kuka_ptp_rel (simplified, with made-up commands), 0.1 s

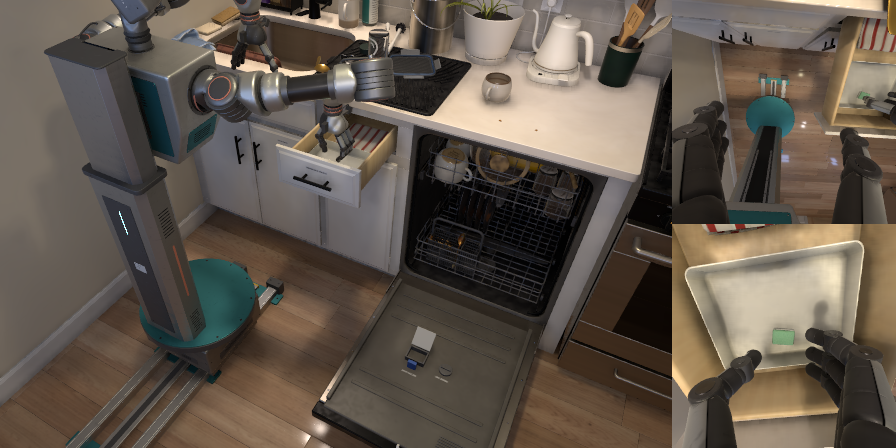R joints -52 111 28 119 -90 61 -44, 393 -381 812, 0 0 -100, -5 -100 0, 50, tips 0 -35 145, 23 32 146, 0 32 146, -23 32 146. L joints 104 1 -84 88 -76 96 -1, 405 -90 1037, 0 0 -100, 0 -100 0, 126, tips 0 76 145, 23 -74 147, 0 -74 147, -23 -74 147. Torso joints 616. Base. Camera -862 -1103 1801, 64 37 -67, 49 -87 -1

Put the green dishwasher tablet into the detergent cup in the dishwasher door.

R: PTP_REL {A1 -0.63, A2 0.30, A3 -0.07, A4 -0.18, A5 -0.28, A6 -0.65, A7 0.20}
R: GRIP(49.5)
